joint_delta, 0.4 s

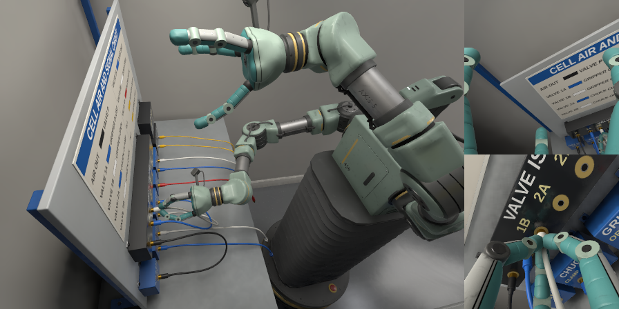R joints 75 10 -82 81 16 -83 -71, 753 -5 1065, 99 0 -12, -12 0 -99, 3, tips 0 -5 145, 8 5 145, -11 8 146. L joints 139 10 -95 66 -138 81 -51, 652 41 1536, 99 0 -17, 0 -100 0, 142, tips 0 82 147, 71 -41 147, -71 -41 147. Torso joints 360. Base. Camera 676 392 1732, -20 -64 -74, -97 21 8

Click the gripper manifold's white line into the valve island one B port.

R497500502502498493502510t500490501i506503501m497500500 L501501500502500501500500 B500500500
